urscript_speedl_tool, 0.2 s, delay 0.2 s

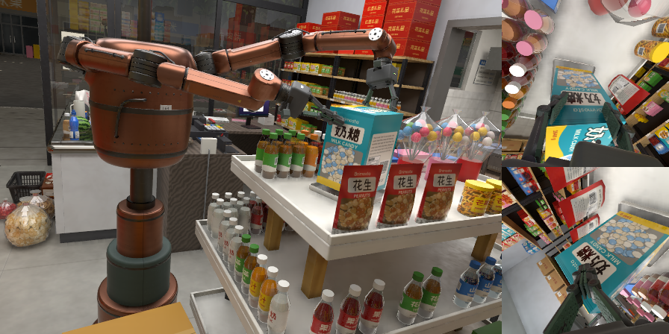R 295 143 1056, 95 32 -5, -28 89 36, 0. L 478 131 1204, -1 91 -41, 64 -31 -71, 81. Camera 1585, 3 30 95, 99 -12 0

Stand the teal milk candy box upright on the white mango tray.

speedl(in_tool([0.016, 0.047, 0.016, 0.00, 0.00, 0.00]), a=5) # right
rq_move(254) # right
speedl(in_tool([0.019, -0.014, 0.046, 0.00, 0.00, 0.00]), a=5) # left
rq_move(107) # left
